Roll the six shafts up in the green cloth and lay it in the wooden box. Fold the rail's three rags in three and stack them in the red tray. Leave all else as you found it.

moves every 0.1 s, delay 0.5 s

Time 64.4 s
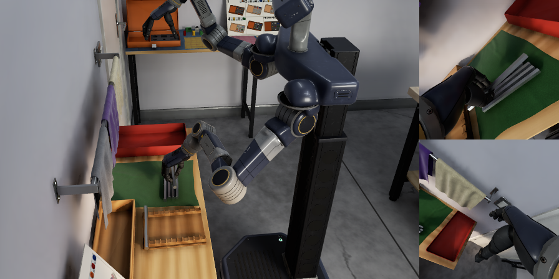C533 R449640660500600500401500488096t515488623i521606624m504606625r487607622l472604602e504652696 L465751575500600494600500500000t515457623i521445624m504446623r488444620l472446608e513701502

hold
hold
hold
Lt499495498i500504498m500501499l501501500
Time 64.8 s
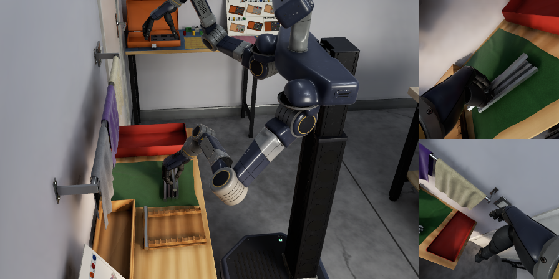C533 R449640660500600500401500488096t515488623i521606624m504606625r487607622l472604602e504652696 L465754575500600494600500500000t515457623i521445624m504446623r488444620l472446608e514703502

Lt501500500i500501500m499500500l500500499
Lt500501500i500498500m500498500r500498500l500498500
Lt500502500i500497500m500497500r500497500l500497500
Lt499503500i500496500m500496500r500495500l500497500
Lt499507500i500494500m500495501r500495500l500492500
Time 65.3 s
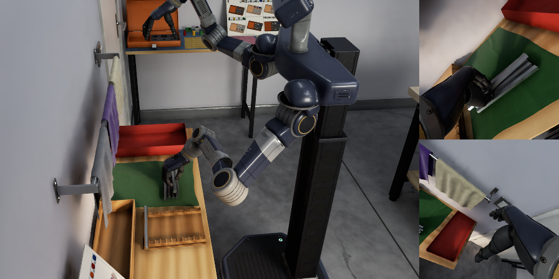C533 R449640660500600500401500488096t515488623i521606624m504606625r487607622l472604602e504652696 L465755575500600495600500500000t515458623i521445624m505446623r488444620l472446609e514703502

Lt499509501i500494501m500495502r500496501l500492501
Lt500509501i500495501m500495502r500497501l500492501
Lt500507501
Lt500503500i500501500
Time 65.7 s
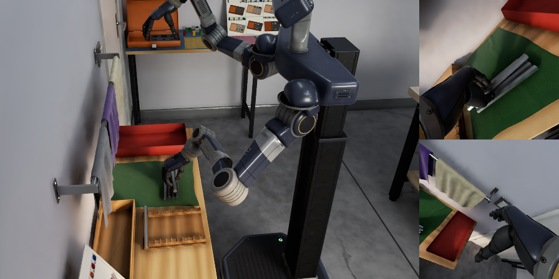C533 R449640660500600500401500488096t515488623i521606624m504606625r487607622l472604602e504652696 L465755575500600495600500500002t516460623i521443624m504444623r488442620l472444609e514703502

Lt500499500i500501500
L501500500501498500500
L501500499502497500500
L500499499502496500500
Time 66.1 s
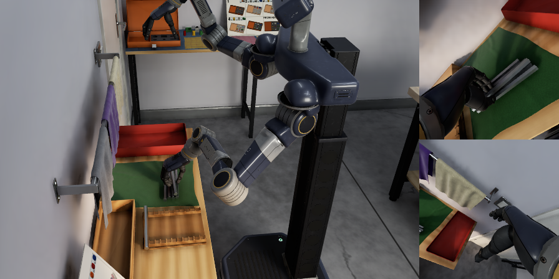C533 R449640660500600500401500488096t515488623i521606624m504606625r487607622l472604602e504652696 L465755575500600495600500500019t515470624i521435626m504437625r488437621l472435609e514703502

L500499499502496500500
L501500499501496500500
L501499499501497501500
hold
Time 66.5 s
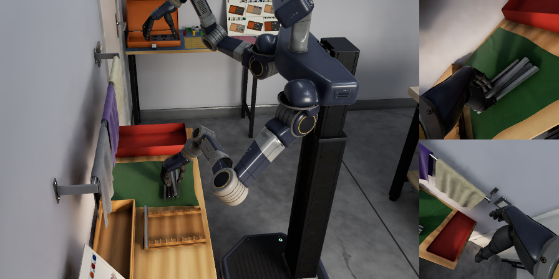C533 R449640660500600500401500488096t515488623i521606624m504606625r487607622l472604602e504652696 L465755576500600496600500502020t515471624i521436626m504437625r488436621l472434609e515703502

L501500499500500500500
L501500499
hold
L501497499t500502500i500498500m500497500r500497500l501497500
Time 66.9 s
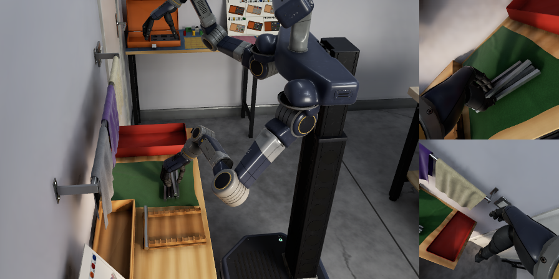C533 R449640660500600500401500488096t515488623i521606624m504606625r487607622l472604602e504652696 L465755575500600498600500508019t515470624i521436626m504437625r488436621l472434609e515704503

L501492499501500501500e497495498
L501487498501499501500t500502500l500498500
L501484497501499501500
L500484495501499502500
L499485490501499503500
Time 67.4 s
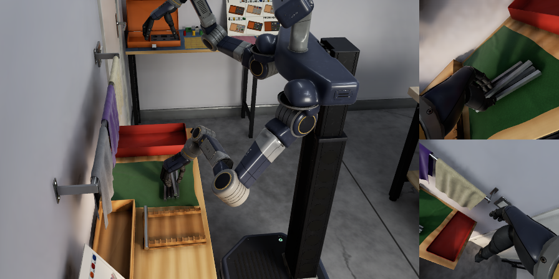C533 R449640660500600500401500488096t515488623i521606624m504606625r487607622l472604602e504652696 L465755576500600498600500508019t515470624i521436626m504437625r488436621l472434609e515704503

L496485482500499504500
L494486474499499504500e508492480
L493489470499499505500e512492477
L492492468500499505500e516494476
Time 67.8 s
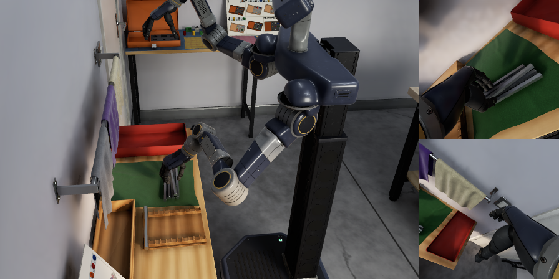C533 R449640660500600500401500488096t515488623i521606624m504606625r487607622l472604602e504652696 L465750575499600499600502509024t515472624i521434626m504434625r488433621l472431609e515702501

L491495467500499505500e518495476
L492498468499500505500e519496478
L491499467499499506500e521496479
L490500465500499506500e522494479
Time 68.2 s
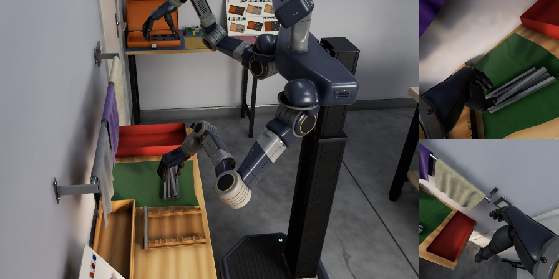C533 R449640660500600500401500488096t515488623i521606624m504606625r487607622l472604602e504652696 L462743566493600499599507511024t515472624i521434626m504434625r488433621l472431609e519700493

L489501463500499506500
L488501462499499505500
L489501463499499505500
L490501465499499505500e520494486
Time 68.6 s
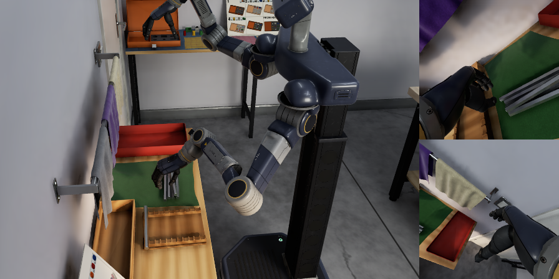C533 R449640660500600500401500488096t515488623i521606624m504606625r487607622l472604602e504652696 L458742552485599498598515511024t515472624i521434626m504434625r488433621l472431609e528698484

L491501468500500505500e518494489
L493501471500500505500e517496491
L495504474500499504500
L496509478499499503500
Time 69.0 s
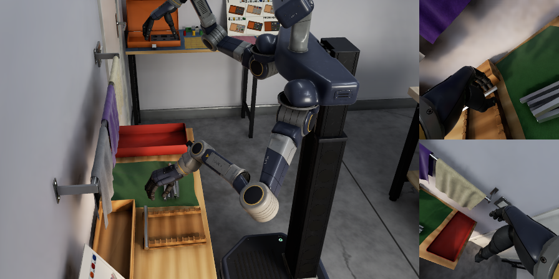C533 R449640660500600500401500488096t515488623i521606624m504606625r487607622l472604602e504652696 L452742536477597497596524513024t515472624i521434626m504434625r488433621l472431609e538696476

L497513481499500503500
L498516485500500503500
L499516491
L500513496
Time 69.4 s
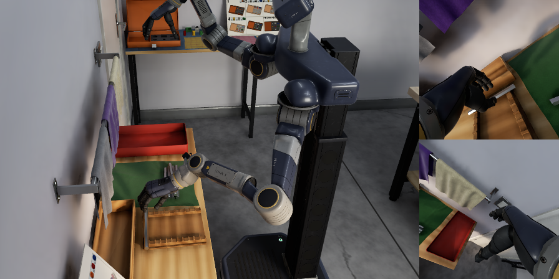C533 R449640660500600500401500488096t515488623i521606624m504606625r487607622l472604602e504652696 L449743522470595496594530513024t515472624i521434626m504434625r488433621l472431609e546694472

L500510499
L500509500
L501508500e498503503
L501506501e498502502
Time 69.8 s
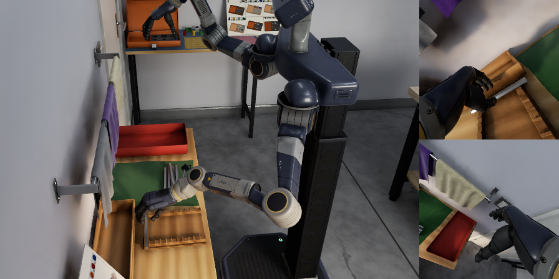C533 R449640660500600500401500488096t515488623i521606624m504606625r487607622l472604602e504652696 L447749515466594495593534513024t515473624i521434626m504434625r488433621l472431609e551698473

Le498501501
L501501500
hold
hold
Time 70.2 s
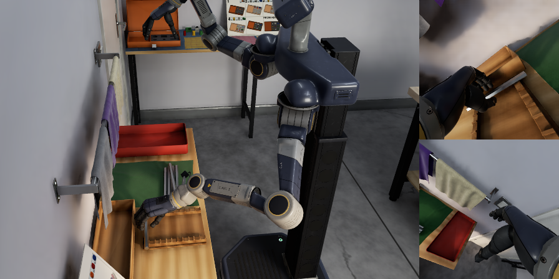C533 R449640660500600500401500488096t515488623i521606624m504606625r487607622l472604602e504652696 L447754514466594495593534514024t515473624i521434626m504434625r488433621l472431609e551700474

hold
L500499500t500495500i500506500m500505500r500504500l500506500
L499500500
L498500499t500495500i500506500m500505500r500504500l500506500
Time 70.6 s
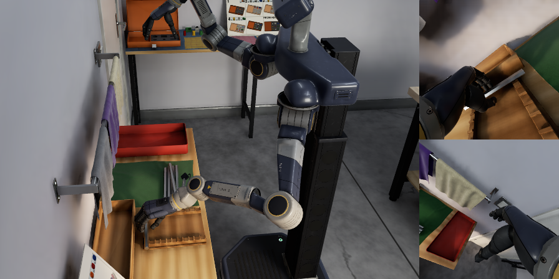C533 R449640660500600500401500488096t515488623i521606624m504606625r487607622l472604602e504652696 L447755514466594495593534513024t515473624i521434626m504434625r488433621l472431609e551701474

L499500500t500496500i500501500m500505500r500504500l500506500
L500500500t500496500m500505500r500504500l500506500
Lt500501500m500503500r500504500l501506500
Lt501494498i500506499m500502499r500507500
Lt502486495i500510497m500504497
Lt502480493i499512496m500505497r500503499
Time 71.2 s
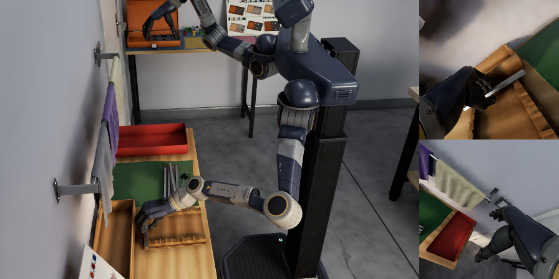C533 R449640660500600500401500488096t515488623i521606624m504606625r487607622l472604602e504652696 L446756514466594495593534513013t515467624i521440626m504439626r488438621l472438609e551701474

Li499510496r500504498
Lt502481493m500505498
L502497500i500510496
L502494500
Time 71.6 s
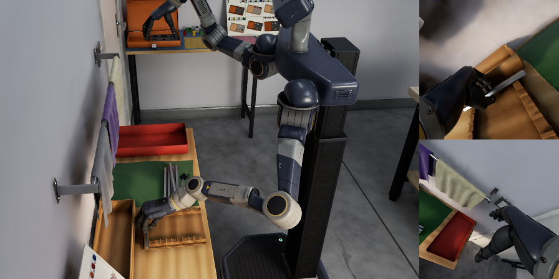C533 R449640660500600500401500488096t515488623i521606624m504606625r487607622l472604602e504652696 L445756514466594495593534513010t515466624i521441626m504441626r488442622l473445610e550701474

L502490500
L503488501
L505487504500501498500
L505487505500501496500
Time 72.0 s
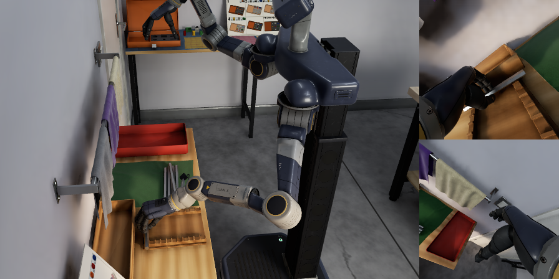C533 R449640660500600500401500488096t515488623i521606624m504606625r487607622l472604602e504652696 L446756514466594495593534513009t515465624i520442625m504441625r487442622l473445609e551700474

L505488506501502496500
L504490505501502496500t500483494i499512496
L503494504
hold
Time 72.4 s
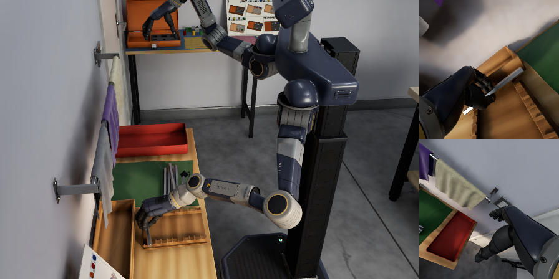C533 R449640660500600500401500488096t515488623i521606624m504606625r487607622l472604602e504652696 L447752515467594495593534513008t516464624i521441625m504442625r487444622l473445609e550698473

hold
hold
L502498503500500499500e494495499
L503496508500501498500t499483494r501503499
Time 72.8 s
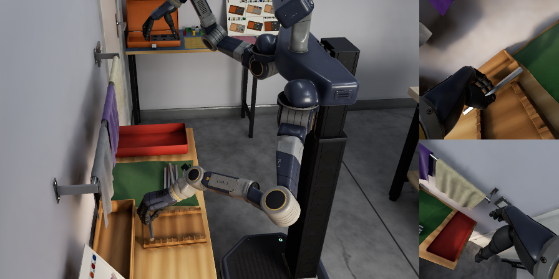C533 R449640660500600500401500488096t515488623i521606624m504606625r487607622l472604602e504652696 L448747517472596497595528511008t516464624i521441626m504442625r487444622l473445609e547693471

L503495514500501498500
L504494519500501497500
L505495523500501496500
L505495524500501496500
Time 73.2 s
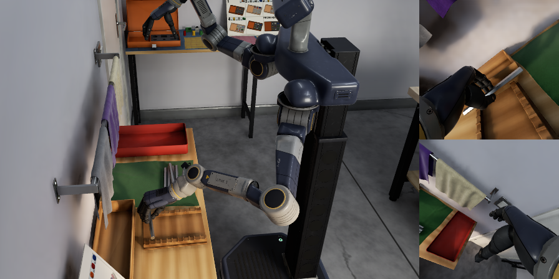C533 R449640660500600500401500488096t515488623i521606624m504606625r487607622l472604602e504652696 L449747518473596497596527511008t516465624i520441626m504442625r487444621l473445609e547692470

L505497525500501496500e480499509
L505499527500501496500e479500511
L505499529501501496500e478501513
L506499532501501495500e476502516
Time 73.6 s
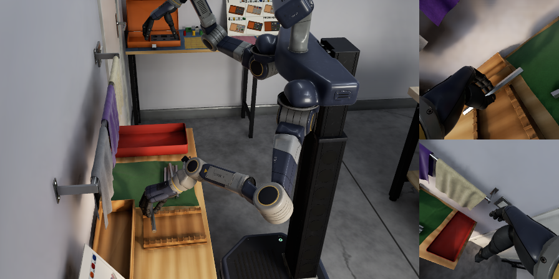C533 R449640660500600500401500488096t515488623i521606624m504606625r487607622l472604602e504652696 L450746524477597498597523510008t516465624i520441626m504442625r488444622l473445609e543691471

L506499534500501495500t498483494e474503519
L505500535500501495500e474503522
L505500535500501496500e475503523
L506500535501501496500e477503524
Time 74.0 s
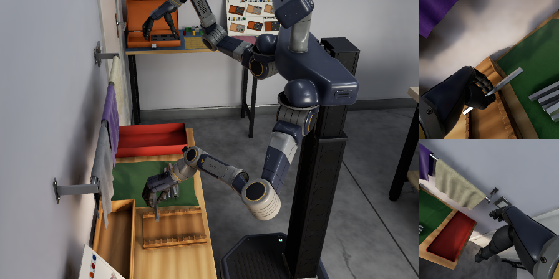C533 R449640660500600500401500488096t515488623i521606624m504606625r487607622l472604602e504652696 L452745538484599499598516508008t516465624i520441626m504442625r488444622l473445609e533691476

L505500533501501496500e478502524
L504500531500500496500
L504501531500500496500
L504504531501501496500
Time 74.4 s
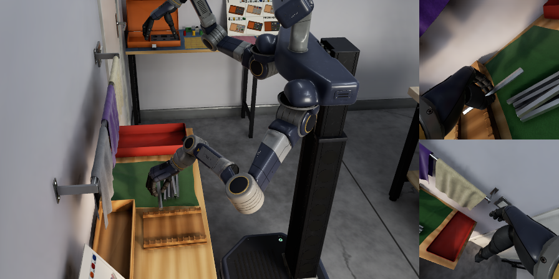C533 R449640660500600500401500488096t515488623i521606624m504606625r487607622l472604602e504652696 L453745551490600499599510507008t515465624i520441626m504442625r488444622l473445609e524692482

L503506529501501497500e485501525
L503508527500501497500
L502508521500500497500
L502508514
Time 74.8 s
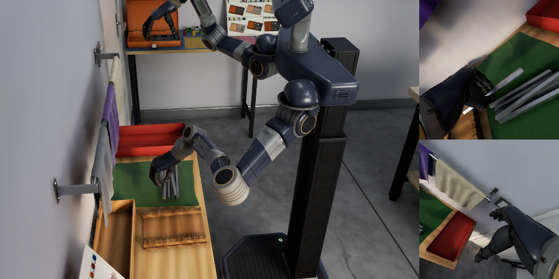C533 R449640660500600500401500488096t515488623i521606624m504606625r487607622l472604602e504652696 L455746567498600500600502506008t515465624i520441626m504442625r488444622l473445609e512694495

L501508507
L501507501
L501506498
L501506498
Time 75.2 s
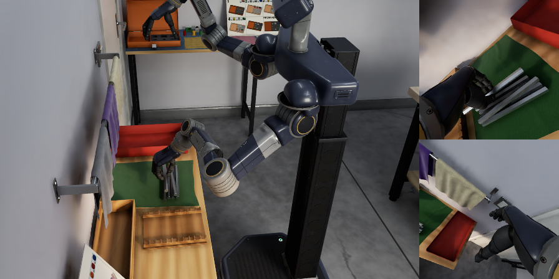C533 R449640660500600500401500488096t515488623i521606624m504606625r487607622l472604602e504652696 L456749579503600500600497505008t515465624i520441626m504442625r488444622l473445609e507695505

L501505499
L501504500
hold
hold
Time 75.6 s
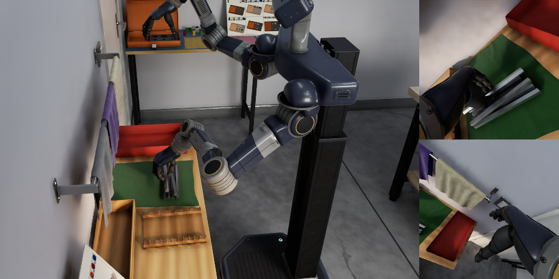C533 R449640660500600500401500488096t515488623i521606624m504606625r487607622l472604602e504652696 L456753581503600500600497506008t515465624i520441626m504442625r488444622l473445609e507697507

hold
hold
Lt498487496i500509497m500503499
Lt499496499i500503499m500501500r500501500
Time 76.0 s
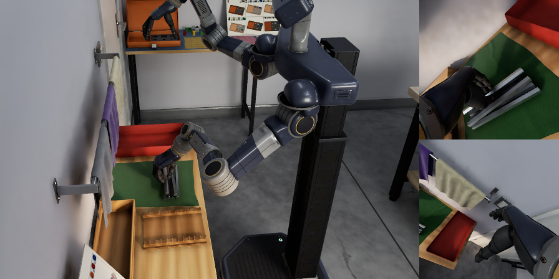C533 R449640660500600500401500488096t515488623i521606624m504606625r487607622l472604602e504652696 L456755581503600500600497506008t515465624i520441626m504442625r488444622l473445609e507698508

L501500499t500501500i500499500m500499500r500499500l500499500
L501499499t500502500i500498500m500498500r500498500l500497500
L501496499t500503500i500497500m500496500r500496500l500496500
L501492499i500497500
L501488499i500497500r500495500l500494500e496493500
L502486498m500499500l500493500e496492499
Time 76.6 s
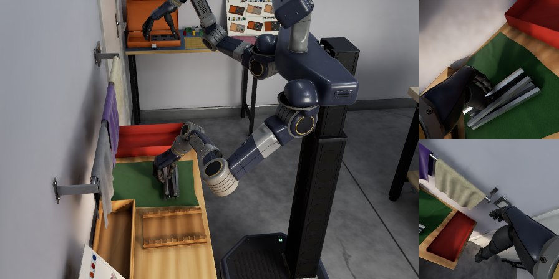C533 R449640660500600500401500488096t515488623i521606624m504606625r487607622l472604602e504652696 L456755581503600500600497506010t515466624i521441626m504442625r488443622l473445609e508698508

L507486493501499500500e501495492
L512487486502499500500
L519489479503499500500
L523490475504499500500
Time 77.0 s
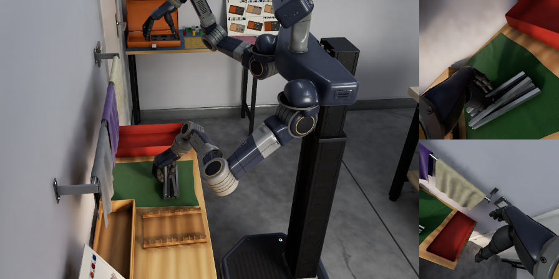C533 R449640660500600500401500488096t515488623i521606624m504606625r487607622l472604602e504652696 L456753581503600500600497506016t515469624i521438626m504438625r488440622l473441609e507697507

L520491478504499500500
L515494483e514499481
L509498491501500499500e506498490
hold
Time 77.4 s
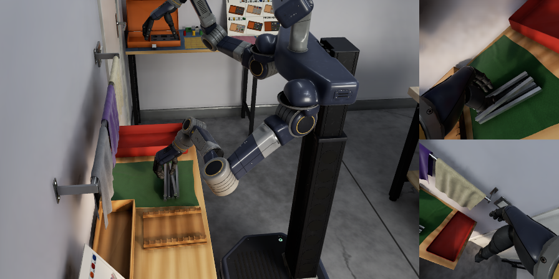C533 R449640660500600500401500488096t515488623i521606624m504606625r487607622l472604602e504652696 L459747577503600502600497507018t515469624i521436626m504437625r488437622l473434609e510696500

hold
hold
R502502497t500504501i500496501m500496500r500496500l500497502e501500501 L502499498t500504500i500497500m500496500r500496500l500496500
R503505496t500511501i500488501m500488500r500488500l500491505e506501505 L503499496500499501500t500508500i500493500m500492500r500493500l500493500
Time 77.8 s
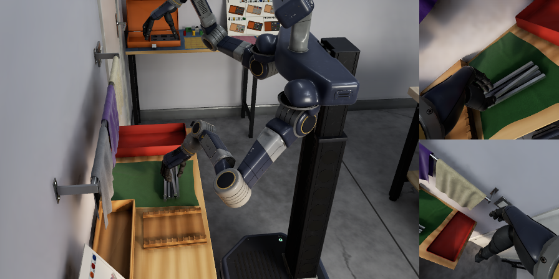C533 R450640660500600500401500488096t515488623i521606624m504606625r487607622l472604602e504652696 L467744569502600507600497508018t515469624i521436626m504437625r488437622l473434609e517696492

R505510493t500511501i500486501m500488500r500488500e508504507 L505500494t500507500
R506515490t500512500i500489500m500488500r500489500l501491504e511504509 L507500493499500501500r500496500
R507521488t500512500i500489500m500488500r500488500l501490503e514505511 L509500491499500501500
R508525486499500501500t500512500i500489500m500488500r500488500l500490502e518506513 L510501488499499501500
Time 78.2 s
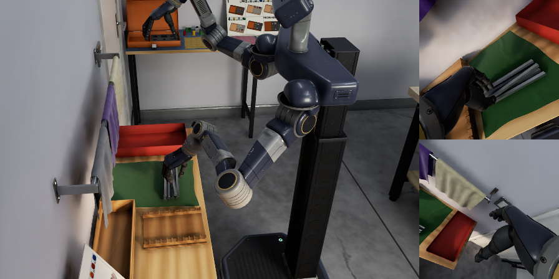C533 R449640660500600500401500488096t515488623i521605624m504606625r487606622l472604602e504652696 L467744569503600507600496508018t515469624i521436626m504437625r488436622l473434609e517696492

R509529483t500512500i500489500m500488500r500488500l500488501e519506513 L511501488499499502500
R510533481t500511500i500488500m500488500r500488500l500488500e521503513 L511501487
R511537479t500510500i500495500m500489500r500490500l500490500e517505510 L512501487499499501500
R512540478499500500500t500508500i500494500m500495500r500495500l500496500e508515505 L512502487499499502500
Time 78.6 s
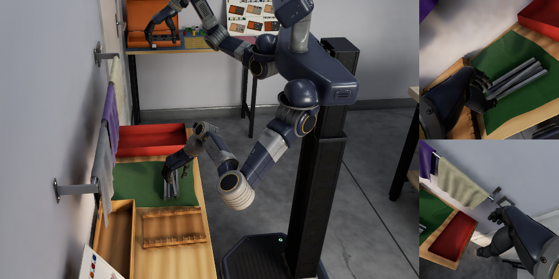C533 R451646657500600500401500488073t515503624i521589626m504591625r488592622l472593608e509654700 L469744567502600506600498508032t515477624i521429626m504429625r488429622l473428609e519696489

R512542477t500503500m500497500r500497500l500497500 L511502488
R512545477499500501500t500499500i500498500 L510502488499499501500
R512546476t500504499i500496499m500497499e501525499 L509501490499499501500
R513547476t500501500i500499500m500499500e500522497 L508501492
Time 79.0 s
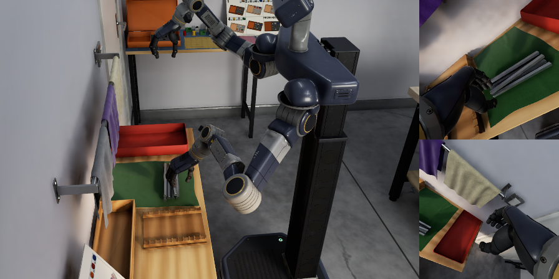C533 R455660650499600500401499488042t515517624i521574626m504575625r488576622l473577609e518656705 L474745561500600505600500510033t515477624i521429626m504429625r488429622l473427609e525697485

R513548476t500501500e499525496 L506501493500500501500
R513548475499500501500m500501500e498530493 L505502495
R512548476e498536490 L503503498
R512547478e499534489 L502503499
